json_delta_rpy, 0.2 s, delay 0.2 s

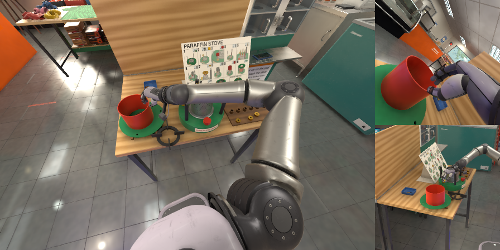R 550 -15 161, 36 30 -89, 69 56 46, 12, tips 13 27 104, 20 52 105, 6 52 105, -9 34 55. Base. Head -22 55. Camera 118 -28 561, 53 -22 -82, -38 -93 0

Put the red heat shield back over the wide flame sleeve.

{"arm": {"grip": 0.14}}
